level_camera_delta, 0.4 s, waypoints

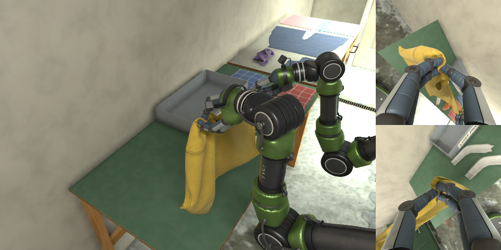R 226 554 864, -55 73 40, 83 48 27, 0, tips 0 -8 145, 12 4 146, -12 3 147. L 26 468 598, -55 73 41, -14 -56 81, 0, tips 0 11 144, 12 0 146, -12 -1 145. Base. Camera 1004, -3 62 78, 100 4 0

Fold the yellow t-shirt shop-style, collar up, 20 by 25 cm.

R508481495503500503500t500529481i500478488m500476486 L509481493500500501501t500473484i500522487m500520488 B499500500
